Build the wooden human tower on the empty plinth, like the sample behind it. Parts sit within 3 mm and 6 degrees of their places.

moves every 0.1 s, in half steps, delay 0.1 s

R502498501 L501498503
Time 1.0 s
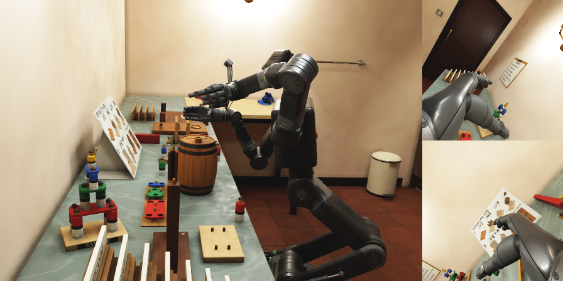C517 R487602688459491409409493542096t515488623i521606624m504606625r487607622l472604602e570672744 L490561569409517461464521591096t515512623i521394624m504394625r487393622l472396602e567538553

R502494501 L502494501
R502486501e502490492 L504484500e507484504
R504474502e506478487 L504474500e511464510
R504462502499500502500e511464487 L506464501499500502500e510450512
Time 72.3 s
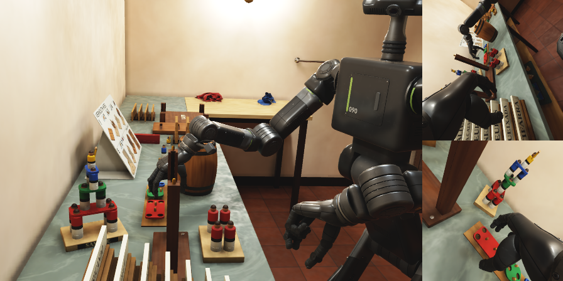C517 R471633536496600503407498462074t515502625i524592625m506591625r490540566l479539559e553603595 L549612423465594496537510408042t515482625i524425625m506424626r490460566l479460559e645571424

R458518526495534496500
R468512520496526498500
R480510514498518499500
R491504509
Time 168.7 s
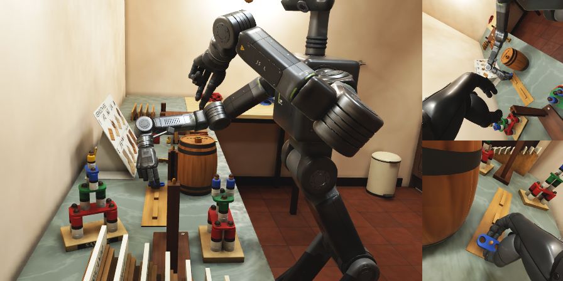C517 R454651592521598502509500400027t515523625i524565625m506566626r490540566l479539559e509595642 L496552495465593507507510401035t515478624i524428626m506428625r490460566l479461560e564547429

R502482501r500500497
R503466499t501513497i499492498m500493498r500500497l501500497
R503452488r500500497
R503444475499502502500r500500497l500500498
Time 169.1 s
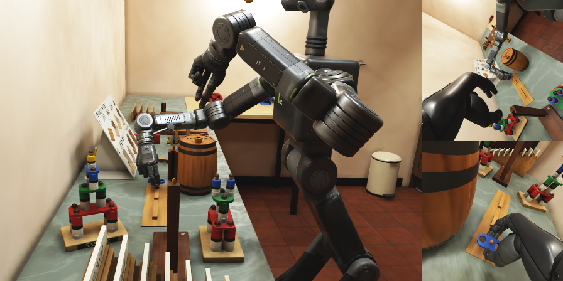C517 R455646592521598502509500400025t515525624i524565625m506566625r490540561l480539556e509594643 L496552495465594507507510401035t515478624i524428626m506428625r490460566l479461560e564547429

R503436457500506500500i499493498r500500497l500500498
R504428442500508500500
R505426436500506500500m500494498r499501498l500501498
R506432443498504499500
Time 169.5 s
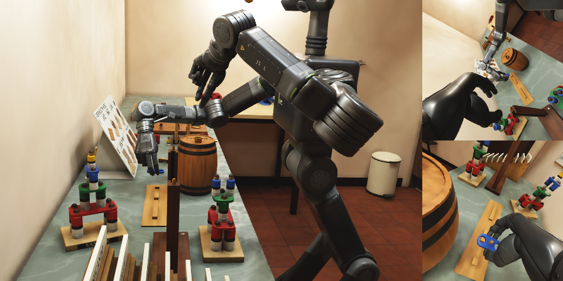C517 R455632581520598501505500400025t515525624i524565625m506565625r491540558l479539553e508592642 L496552495465594507507510401035t515478624i524428626m506428625r490460566l479461560e564547429

R506444456498504499500
R503460470r500501499l500501499
R503480486
hold
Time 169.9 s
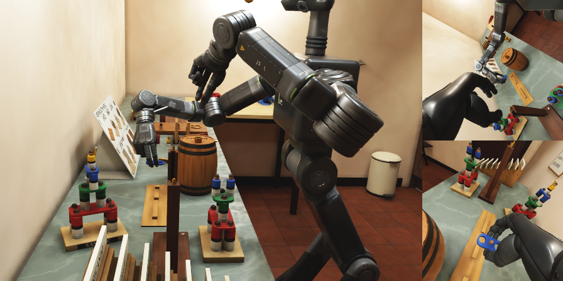C517 R455622572520598500503500400025t515525624i524565625m506565625r490541557l478541552e504590638 L496552495465594507507510401035t515478624i524428626m506428625r490460566l479461560e564547429

Rt501514497r500502499l500501499
hold
hold
B496499504
B486495517
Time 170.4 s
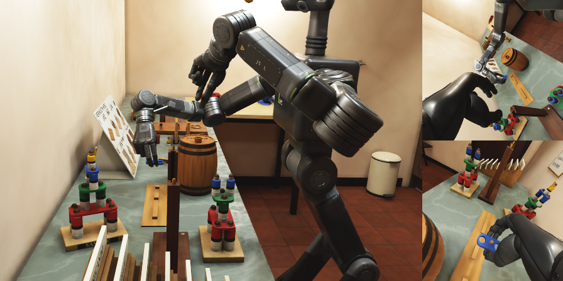C517 R455622572521598500503500400025t515525624i524565625m506565625r490543556l478542551e504590638 L496552495465593507507510401035t515478624i524428626m506428625r490460566l479461560e564547429

R505496503 B472490535
L516492508 B460484550
B452481559
B449480563
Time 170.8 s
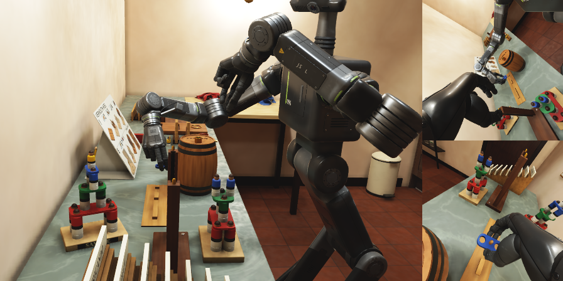C517 R468622564520598503515500401025t515525624i524565625m506565625r490543556l478542551e508590636 L517552492465594503519511402035t515478624i524428626m506428625r490460566l479461560e588546433

B450481561
B458484551
B470488538
B484493521
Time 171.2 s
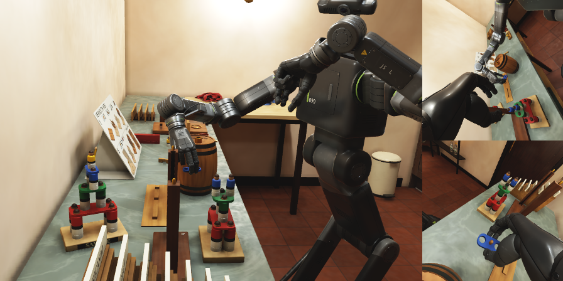C517 R490621557519598506531500405025t515525624i524565625m506565625r490543556l478542551e516590633 L551551495464593497535510407035t515478624i524428626m506428625r490460566l479461560e631547448

hold
hold
hold
hold
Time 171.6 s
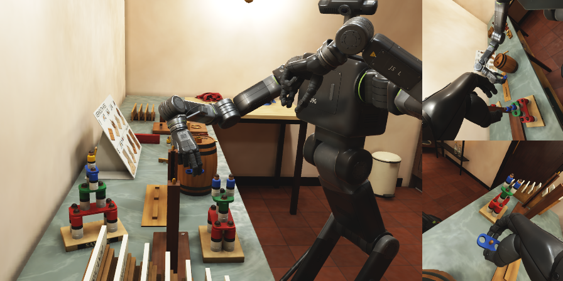C517 R491622555520598507534500406025t515525624i524565625m506565625r490543556l478542551e517589632 L552552494465594496537510408035t515478624i524428626m506428625r490460566l479461560e638547452

hold
hold
hold
hold
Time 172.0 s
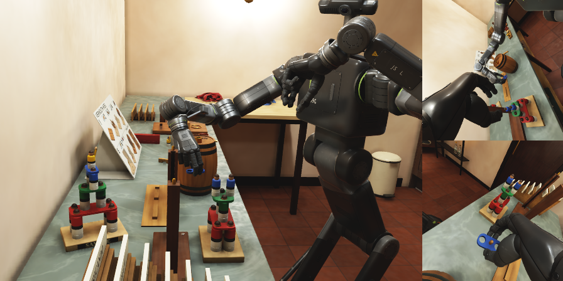C517 R492621555519598506534500406025t515525624i524565625m506565625r490543556l478542551e517590633 L554551495464593496537510408035t515478624i524428626m506428625r490460566l479461560e639547452

hold
hold
R508482484500502500500
R516462463500504500500
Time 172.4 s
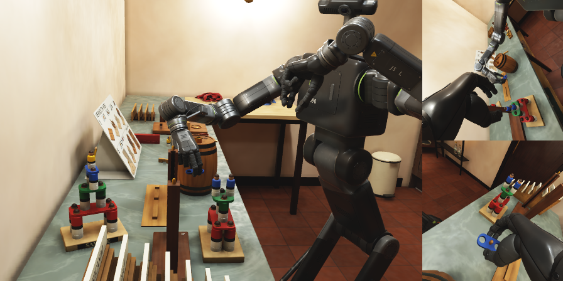C517 R491622555520598507533500406025t515525624i524565625m506565625r490543556l478542551e518590632 L553552494465594496537511408035t515478624i524428626m506428625r490460566l479461560e639547452

R523442444501506503500
R524430434503506504500
R527426426501508503500
R529430423500508500500
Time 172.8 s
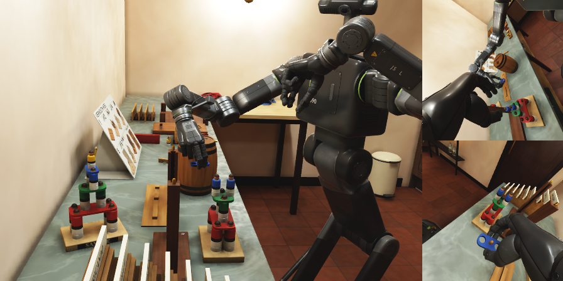C517 R496609541518598507529501404025t515525624i524565625m506565625r490543556l478542551e516586624 L553551494465593496537510408035t515478624i524428626m506428625r490460566l479461560e639547452

R533440418498510499500
R536452413498512499500
R540464408499512497500
R539474408499512497500
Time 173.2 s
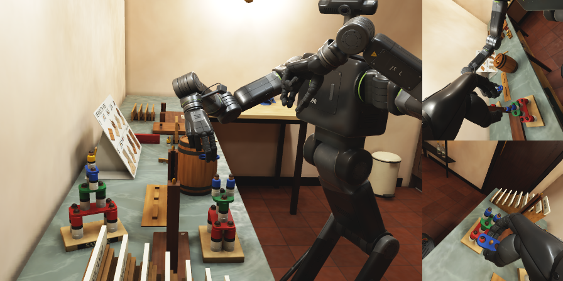C517 R503597522520598505522501402025t515525624i524565625m506565625r490543556l478542551e516579610 L553551494465594496537510408035t515478624i524428626m506428625r490460566l479461560e639547452

R539480408498512499500e512458439
R535486415497510501500e504446451
R526490433497508501500e505450462
R518494453497506501500e507464468
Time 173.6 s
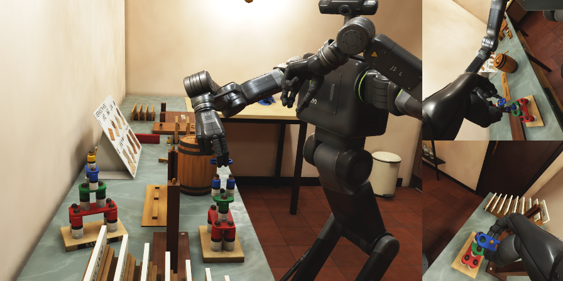C517 R511594502521598504514501401025t515525624i524565625m506565625r490543556l478542551e518569596 L553552494465593496537510408035t515478624i524428626m506428625r490460566l479461560e639547452

R508496479i500494499m499494498e505482485
R504498497
hold
R500498504500502500500
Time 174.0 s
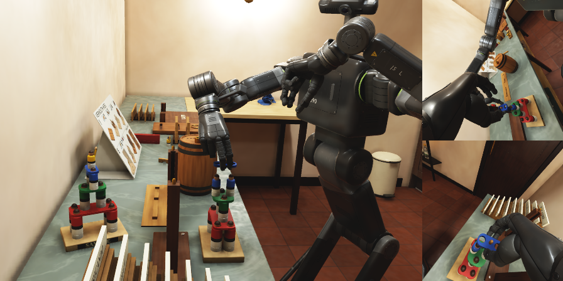C517 R512593497521598502512500401025t515525624i525565626m506566625r490543556l478542551e519564592 L553551494465593496537510408035t515478624i524428626m506428625r490460566l479461560e639546452

hold
hold
R502506505496500498500
R502514505492500494500e496514513
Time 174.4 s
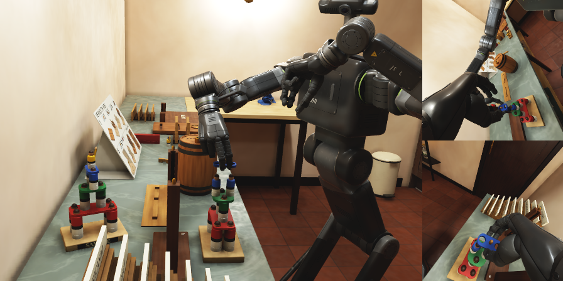C517 R512594497521598502511500401025t515525624i525565626m506566625r490543556l478542551e519565592 L553551494465593496537510408035t515478624i524428626m506428625r490460566l479461560e639546452

R501518507493500492500e495512515
R501516507494500495500e496510509
R500516504e499508506
R502516501e499500502
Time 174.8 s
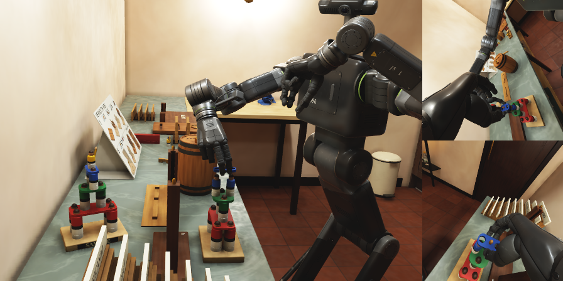C517 R512598498525597497511494401025t515525624i525565626m506566625r490543556l478542551e518568595 L553551494465594496537510408035t515478624i524428626m506428625r490460566l479461560e639547452

R502516501e497496501
R501516503e499498502
R500516504e499500502
R500512504e500500500
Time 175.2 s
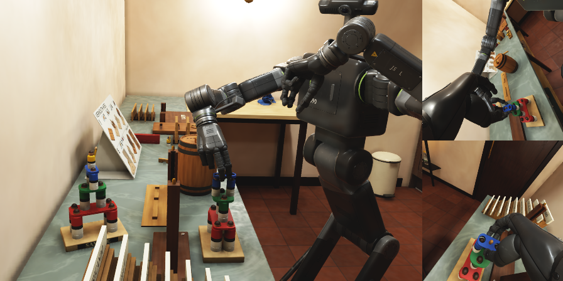C517 R512602498525597497511494401025t515525624i525565626m506566625r490543556l478542551e518568596 L553551494465593496537511408035t515478624i524428626m506428625r490460566l479461560e639547452

R500506504e500500500
Re501498498
hold
hold
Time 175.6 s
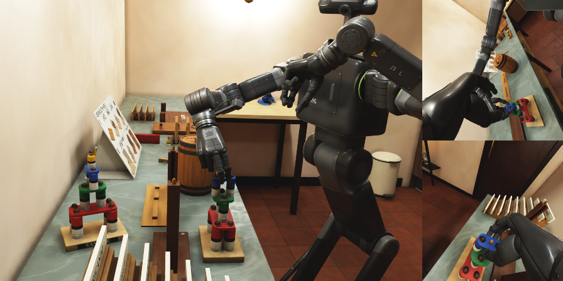C517 R512603498525597497511494401025t515525624i525565626m506566625r490543556l478542551e517568597 L553551494465593496537510408035t515478624i524428626m506428625r490460566l479461560e639546452

Rt501510498i499495499m500495499
Rt500503500i500498500m500498500
Rt500499500i500501500m500501500
Rt500499500i500501500
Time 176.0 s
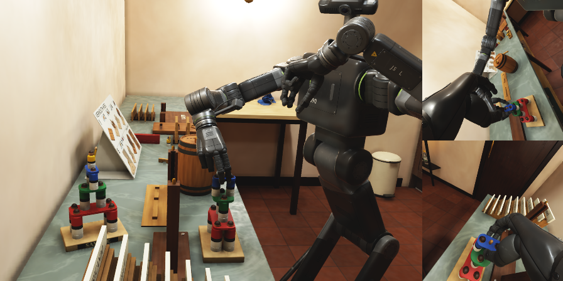C517 R512603498525597497511494401027t515524625i525566626m506566626r490543556l478542551e517568597 L553551494465593496537510408035t515478624i524428626m506428625r490460566l479461560e639546452

Rt500499500i500502500m500502500
Rt500498500i500503500m500502500
Rt500495500i500507500m500506500r500499501l500499501
Rt500494500i499508500m500507500r500499502
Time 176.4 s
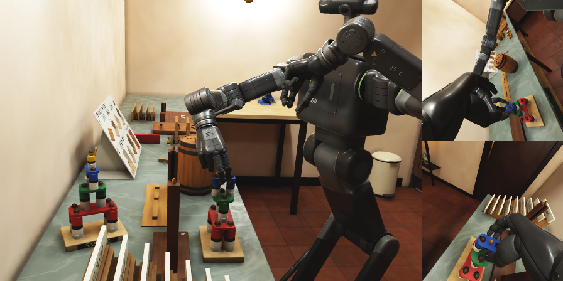C517 R512603498525597497511494401032t515522625i525569626m506569626r490543556l478542551e517568597 L553551494465593496537510408035t515478624i524428626m506428625r490460566l479461560e639546452

Rt500497500r500498506l501498505
Ri499502499r500499504l501499503
Ri500500499m500501499l501498504
Rr500498503l501498503
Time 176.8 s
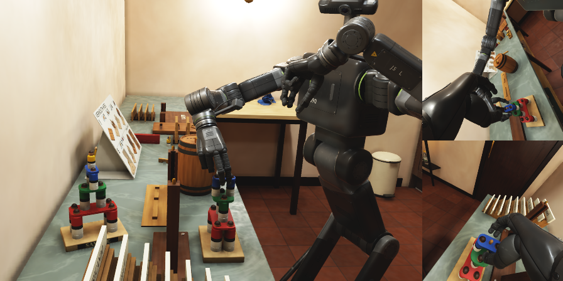C517 R512603498525597497511494401042t515518625i524575626m506575626r490541561l479540555e517568597 L553551494465593496537510408035t515478624i524428626m506428625r490460566l479461560e639546452

Rr500498503
Rr500499503l500500502
hold
Rr500501501
Rr500501501l500501501
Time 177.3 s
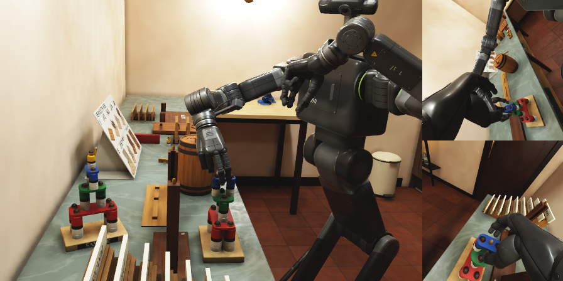C517 R512603498525597497511494401042t515518625i524575625m506575625r490540565l479538559e517568597 L553551494465593496537510408035t515478624i524428626m506428625r490460566l479461560e639546452

R501496503t500497500i500503500m500503500
R501482503t500496500i500504500m500504500e495482497
R501464503r500500501e489468499
R497448512e486466506
R489442523498502499500e483474516
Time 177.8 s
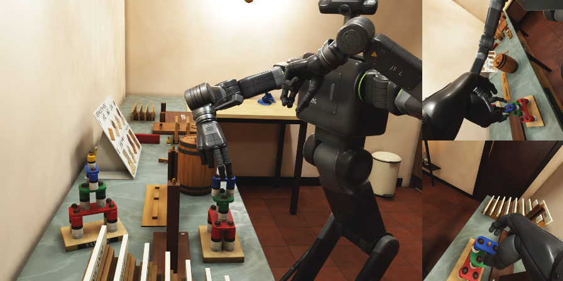C517 R512599498525597497511494401050t515514625i524579625m506579625r490540566l479539559e516564597 L553552494465594496537510408035t515478624i524428626m506428625r490460566l479461560e639547452

R470452552496504498500e474488548
R451468581494504499500e468502575
R442484596491506500500e471520591
R444496597491506500500e481528589
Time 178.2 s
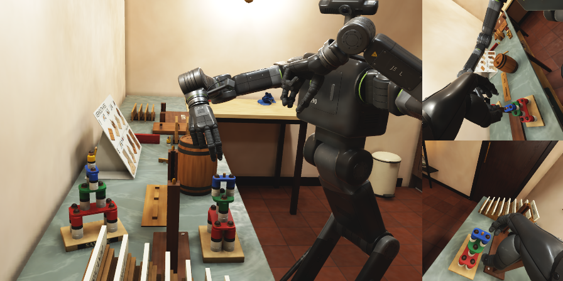C517 R504590510525597493508491401050t515514625i524579625m506579625r490540566l479539560e511561608 L553551494465593496537511408035t515478624i524428626m506428625r490460566l479461560e639547452

R445504598494506499500
R447504594494508499500
R447508594493508501500
R447512594494508504500
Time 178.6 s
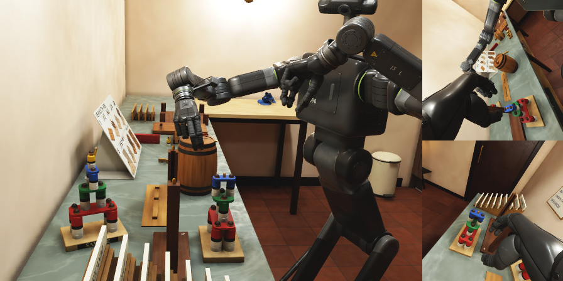C517 R492591531524596486502485401050t515514625i524579625m506579625r490540566l479539560e507567628 L553551494465593496537511408035t515478624i524428626m506428625r490460566l479461560e639546452

R446514596494510504500
R448516597495512502500
R448518597496514503500e512506580
R450520593496514505500
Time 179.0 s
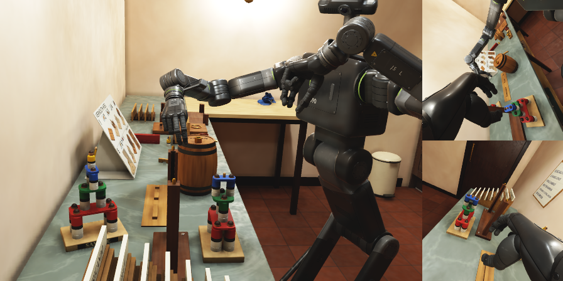C517 R480595551520596480495481402050t515514625i524579625m506579625r490540566l479539560e509571646 L553551495465593496537511408035t515478624i524428626m506428625r490460566l479461560e639546452

R452522594495514506500
R452524597496516507500
R456526594499518506500
R456528594499520506500
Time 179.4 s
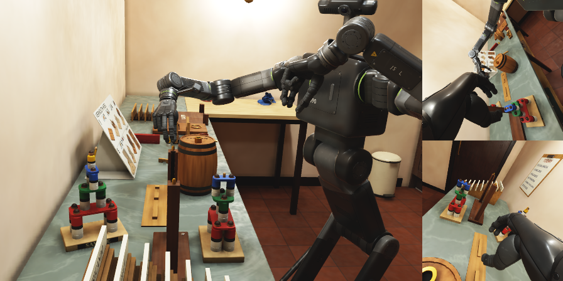C517 R469600571513596475484477404050t515514625i524579625m506579625r490540566l479539560e514573662 L553551495465593496537511408035t515478624i524428626m506428625r490460566l479461560e639547452

R459530593498522508500e529498563
R461532594500524509500e533494565
R462534595502526510500
R464534596504528511500
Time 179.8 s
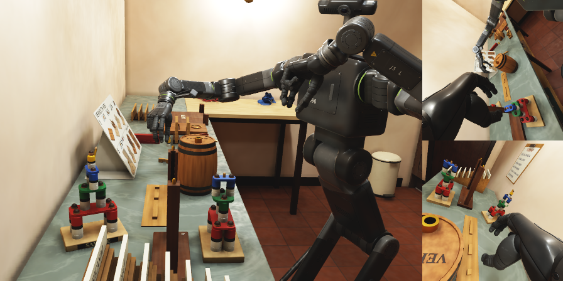C517 R460607592503596473469475408050t515514625i524579625m506579625r490540566l479539560e520573676 L553551495465594496537510408035t515478624i524428626m506428625r490460566l479461560e639547452

R467534595505530512500
R470536592506530510500
R471538595508532511500
R473538596508532511500
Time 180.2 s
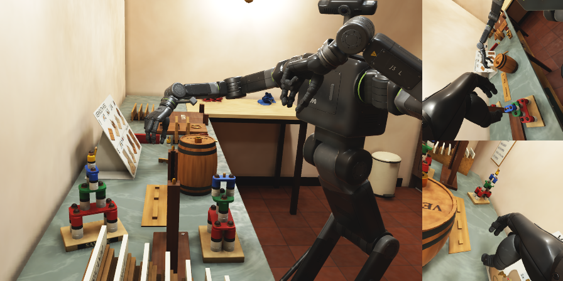C517 R452615612490597478451476416050t515514625i524579625m506579625r490540566l479539560e528572688 L553551495465593496537510408035t515478624i524428626m506428625r490460566l479461560e639547452

R478536596511532510500
R480534595511534510500
R484534597512534508500e524470532
R487532594513534506500
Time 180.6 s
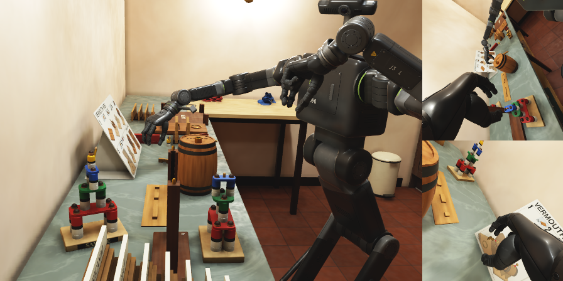C517 R446624634479597489433478429050t515514625i524579625m506579625r490540566l479539560e536568696 L553551495465593496537510408035t515478624i524428626m506428625r490460566l479461560e639547452

R490530598514534507500
R493528597515534505500
R495524600515534505500
R498520604514534503500
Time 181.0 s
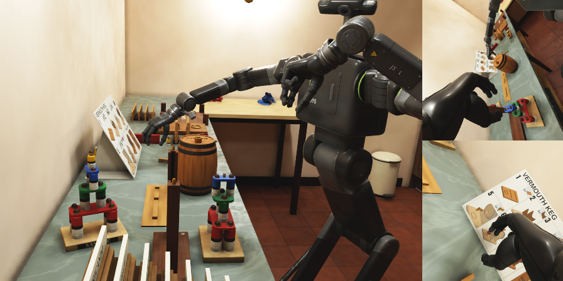C517 R444630656474596505418481446050t515514625i524579625m506579625r490540566l479539560e540563701 L553551495465593496537510408035t515478624i524428626m506428625r490460566l479461560e639547452

R501516603515532501500
R504514602515532501500
R507510604515532501500
R511508605514530498500
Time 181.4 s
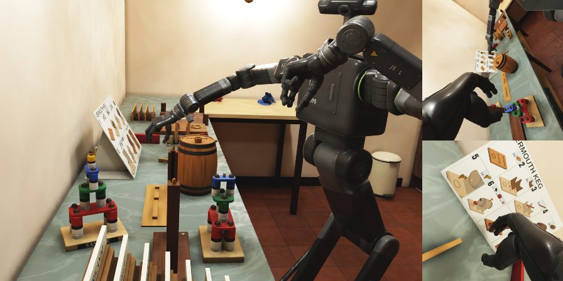C517 R445634679476595522408485465050t515514625i524579625m506579625r490540566l479539560e544560704 L553551495465593496537510408035t515478624i524428626m506428625r490460566l479461560e639547452

R511504605514528498500
R512504604513528495500
R516502604513528495500
R517500602513526495500
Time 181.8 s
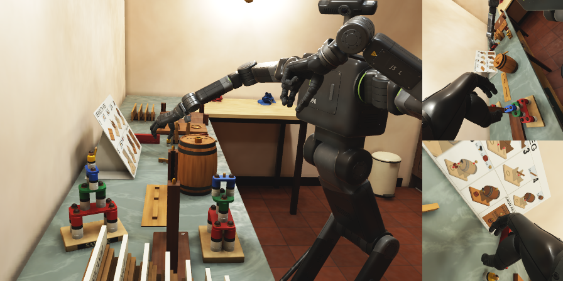C517 R447635703485592535402490484050t515514625i524579625m506579625r490540566l479539560e546557706 L553551495465593496537510408035t515478624i524428626m506428625r490460566l479461560e639547452

R517500597512524495500
R517498588509522495500
R515500570509516495500
R512502548506512496500
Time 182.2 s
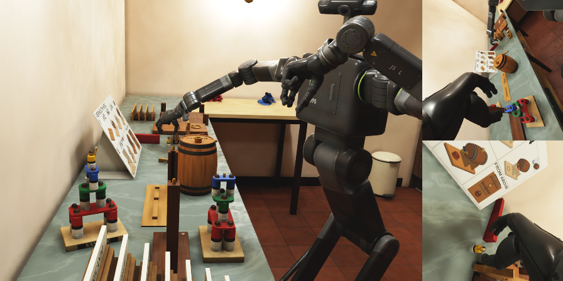C517 R452636724495590544400494501050t515514625i524579625m506579625r490540566l479539560e547555707 L553551495465593496537510408035t515478624i524428626m506428625r490460566l479461560e639547452

R506502523
hold
hold
hold
hold
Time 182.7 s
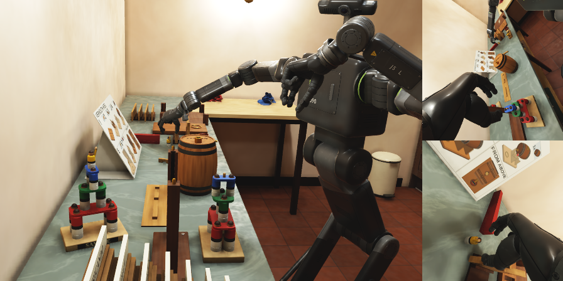C517 R453636729498589546400495504050t515514625i524579625m506579625r490540566l479539560e547556707 L553551495465593496537510408035t515478624i524428626m506428625r490460566l479461560e639547452

hold
R498498495
hold
R500496496
hold
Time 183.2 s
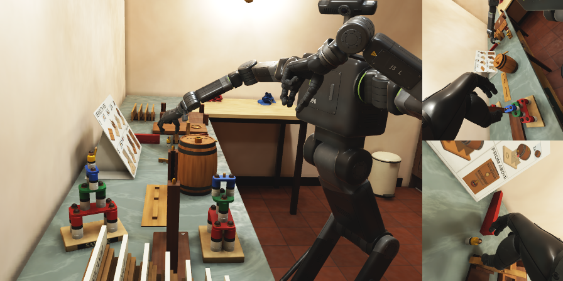C517 R453637728498589546400495504050t515514625i524579625m506579625r490540566l479539560e547556707 L553551495465593496537510408035t515478624i524428626m506428625r490460566l479461560e639547452

hold
R498518499t500503500i500499500m500499500
R496538500t500509500i500493500m500493500
R495542497t500513500i500488500m500489500
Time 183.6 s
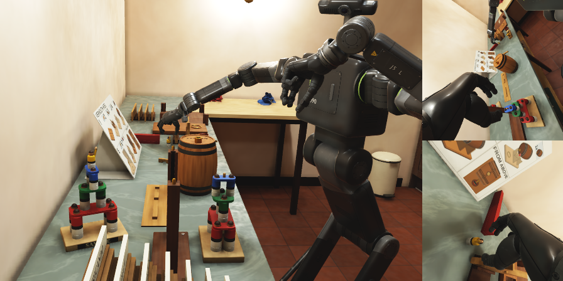C517 R452639728498589546400495504048t515516625i524578625m506579625r490540566l479539560e546557706 L553551495465593496537510408035t515478624i524428626m506428625r490460566l479461560e639547452

R496536498t500512500i500488500m500489500
R499532497t500511500i500488500m500488500
R501528498t500501499i500499500m500499500
R501516498t500506498i499497499m500497499r500500498l500500499
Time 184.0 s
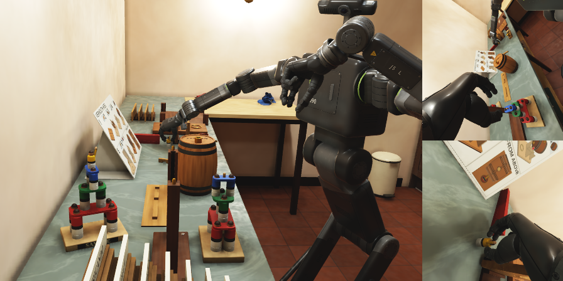C517 R452648728498589545400495504018t515530625i524563625m506564625r490540566l479539560e545565704 L553551495465593496537510408035t515478624i524428626m506428625r490460566l479461560e639547452

Rt500503500i500496500m500496500r499500500l501500500
Rt500502500i500496500m500496500
Rt500498500i500501500m500499500r500500501l500500501
Rt501504498i499500499r500500499l500500499
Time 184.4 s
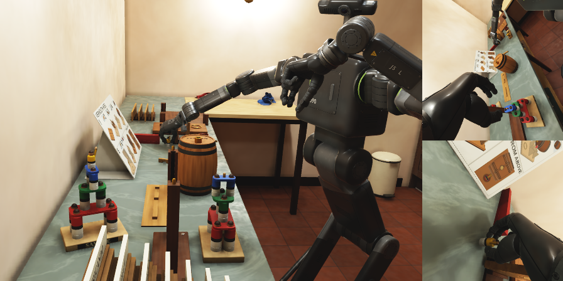C517 R452649728498589546400495504016t515531624i524562626m506562625r490540566l479539559e544567703 L553551495465593496537510408035t515478624i524428626m506428625r490460566l479461560e639547452

Rt501510498i499497499m500498499r500500497l500500498
Rt501511497i499494498m500496498l501500497
Rm500495498r500500497
R501494498i499492498m500494498r500500497l501501497
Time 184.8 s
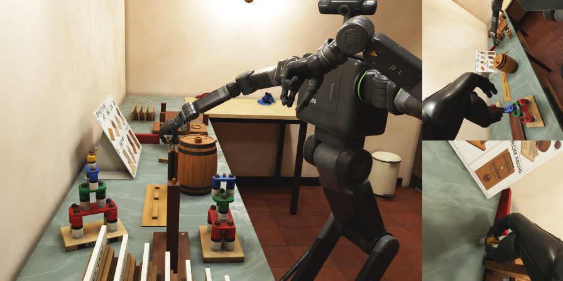C517 R452649728498589546400495504013t515534623i523563625m506562625r490540563l479539557e544567703 L553551495465593496537510408035t515478624i524428626m506428625r490460566l479461560e639547452

R501480498i499493498m500495498r500500497
R498466495t501510497r500500497l500500498
R495464473501494498500r500501497l500500498
R492468447501486498500t501506498i500496499m500498499l500500498
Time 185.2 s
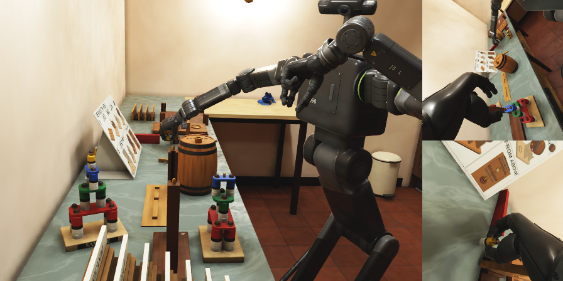C517 R451645727498589546400495504013t515533623i523562625m506560624r490540560l479540554e545564704 L553551495465593496537510408035t515478624i524428626m506428625r490460566l479461560e639547452

R491474418501478498500r500501498l500501498
R489478399502472496500r500501498
R489480390502468496500t501507499l500501499
R489480390502468496500
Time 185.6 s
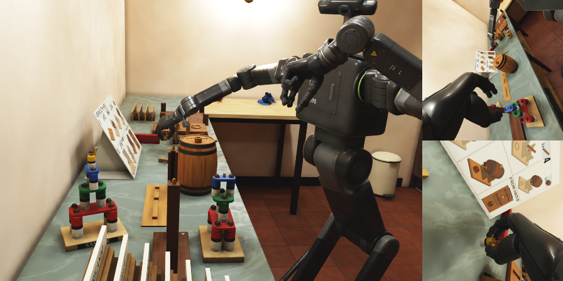C517 R449640709491589546401497486013t515533623i524562625m506561624r490541557l478541552e545561705 L553551495465593496537510408035t515478624i524428626m506428625r490460566l479461560e639547452

R492478389502468496500r500501499l500501499
R494478390501468498500
R495478393501468498500
R496478394501468498500e484506488
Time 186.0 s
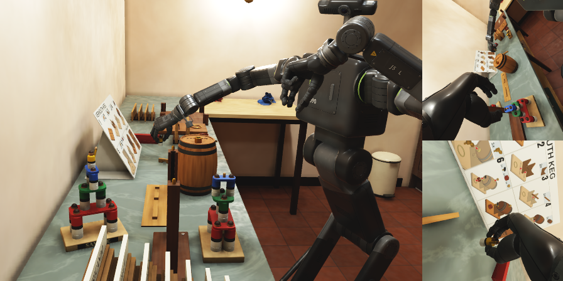C517 R447636685482588544407499463013t515533624i524562625m506561624r490542556l478542551e544562704 L553551495465593496537510408035t515478624i524428626m506428625r490460566l479461560e639547452

R498476390499466497500
R501474394501468498500
R504474393501466498500
R505472394498466499500
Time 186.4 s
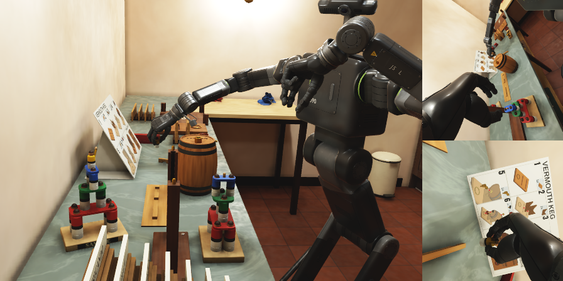C517 R446631662473588539419501441013t515533624i524562625m506561624r490542556l478542551e540564701 L553551495465593496537510408035t515478624i524428626m506428625r490460566l479461560e639547452

R509470395498466499500
R513468395498466499500
R517468397498466499500
R521466399498466499500
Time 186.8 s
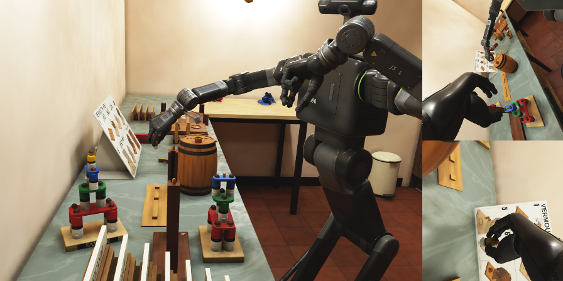C517 R448624638465589530437501422013t515533624i524562625m506561624r490542556l478542551e535567696 L553551495465593496537510408035t515478624i524428626m506428625r490460566l479461560e639547452

R524466401496464498500
R527464400496464498500
R530464403497466496500t502508498i499495499r499501500
R534462403497464496500
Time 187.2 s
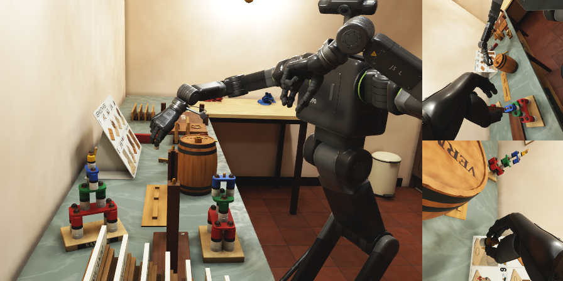C517 R453617616459589518460500409013t515533624i524562625m506561624r490542556l478542551e530570690 L553551495465593496537510408035t515478624i524428626m506428625r490460566l479461560e639547452

R537464407496464498500
R539464408495464497500
R541464407495464497500
R543464408496464498500e469502454
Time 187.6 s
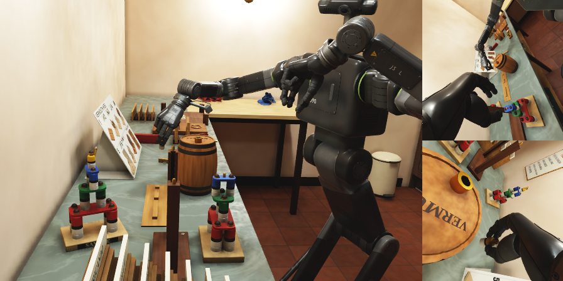C517 R460609595458591505486498401013t515533624i524562625m506561624r490543556l478542551e524572682 L553551495465593496537510408035t515478624i524428626m506428625r490460566l479461560e639547452

R547466409497466496500e469500449
R547466409497466496500e469502445
R548470410496464498500
R551470409496464498500
